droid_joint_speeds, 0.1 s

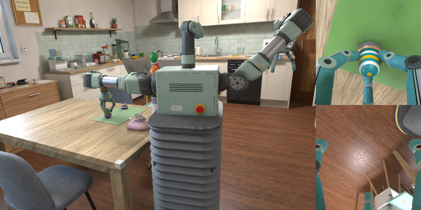R joints -16 137 11 85 -76 103 63, 425 -459 346, 0 0 -100, 0 100 0, 142, tips 0 -82 147, 71 41 147, -71 41 147. L joints 105 85 -115 75 -115 95 -87, 373 661 56, 2 1 -100, 67 -74 1, 37, tips 0 27 146, 21 -12 146, -24 -14 146. Torso joints 268. Base. Camera -1021 -160 552, 92 28 -29, 28 -96 -5

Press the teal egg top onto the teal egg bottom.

[0.00, 0.00, 0.00, 0.00, 0.00, 0.00, 0.00, 0.00, 0.000, 0.000, 0.000, 0.000, 0.000, 0.000, 0.000, 0.000, 0.000, 0.02, 0.00, 0.01, 0.01, -0.02, 0.03, -0.01, 0.72, 0.000, 0.014, -0.003, 0.017, -0.006, 0.001, -0.018, -0.007, 0.002, 0.000, 0.000, 0.000, 0.00]
